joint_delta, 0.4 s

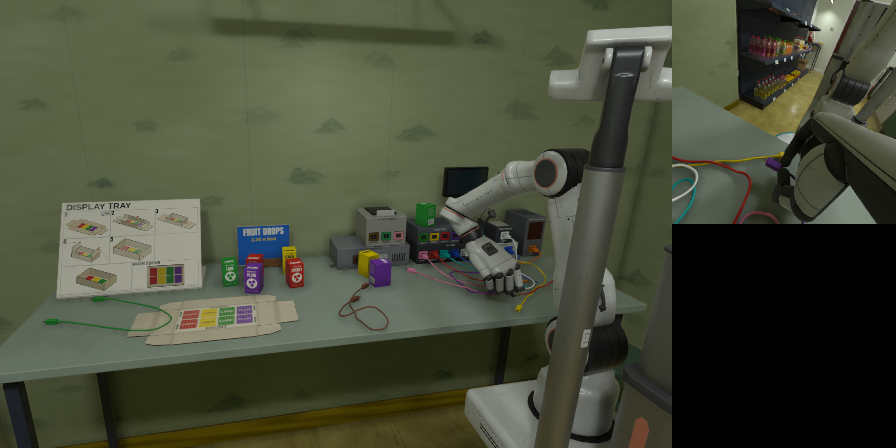R joints -5 14 107 -59 119 147, 439 -84 853, 6 -34 -94, -99 -15 0, 0, tips 23 53 155, 26 78 157, 9 64 89, -14 62 79, -31 59 72. Torso joints 344. Base. Camera -563 670 1391, 94 -21 -27, -21 -98 1

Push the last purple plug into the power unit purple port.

R468442527440474393500t504527485i506475483m500500500r500500500l501500500 B500500500
